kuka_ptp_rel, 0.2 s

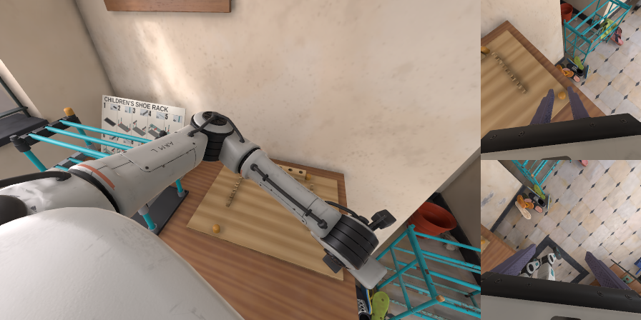R joints 30 107 -17 123 -70 93 -118, 300 -420 266, 0 0 -100, -57 -82 0, 128. L joints 80 17 -103 108 47 -74 85, 465 -10 69, 46 -12 -88, -26 -96 -1, 35. Torso joints 395. Base. Head 40 40. Camera 135 55 574, 59 49 -64, 64 -77 0

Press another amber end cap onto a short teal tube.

R: PTP_REL {A1 -0.07, A2 -0.05, A3 0.11, A4 -0.01, A5 -0.01, A6 0.05, A7 0.04}
L: PTP_REL {A1 -1.03, A2 -0.20, A3 -0.57, A4 -0.77, A5 -1.16, A6 0.65, A7 0.14}
